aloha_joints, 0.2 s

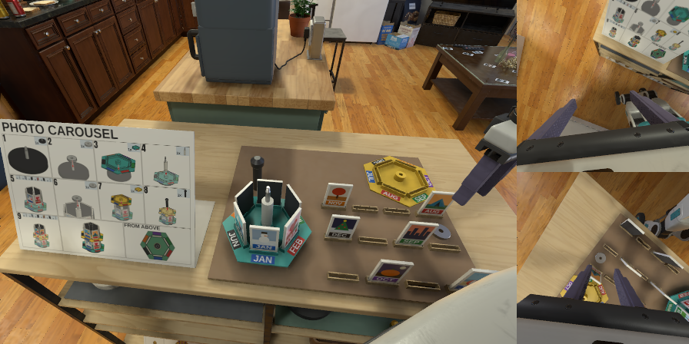R joints 100 110 -94 106 -91 96 -1, 262 -578 959, 0 1 -100, 5 100 1, 53. L joints -15 132 29 96 131 -93 23, 403 362 1175, 0 0 -100, 0 -100 0, 128. Torso joints 377. Base. Head -26 44. Camera 144 -36 1350, 65 -32 -69, -44 -90 0
[-0.261, 2.299, 0.505, 1.668, 2.282, -1.630, 0.404, 1.00, 1.746, 1.914, -1.637, 1.847, -1.593, 1.682, -0.019, 0.41, 0.377, 0.000, 0.000, 0.000, -0.454, 0.767]

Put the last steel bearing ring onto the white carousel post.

[-0.262, 2.299, 0.505, 1.667, 2.282, -1.631, 0.404, 1.00, 1.738, 1.920, -1.637, 1.832, -1.602, 1.674, -0.040, 0.41, 0.377, 0.000, 0.000, 0.000, -0.455, 0.767]
